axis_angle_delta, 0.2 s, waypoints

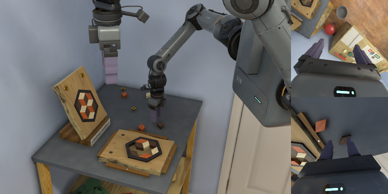R 262 -519 914, 0 0 -100, -65 -76 0, 44. L 530 72 1472, 0 0 -100, 0 100 0, 94. Base. Camera 586 842 1839, -17 -85 -50, -98 18 2

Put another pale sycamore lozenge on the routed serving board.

right position: -2.2 -5.8 0.0; rotation: -0.12 -0.24 -0.96 0.3
left position: -0.1 0.0 0.0; rotation: 0.92 -0.28 -0.29 0.1
base: 0.0 0.0 -0.1
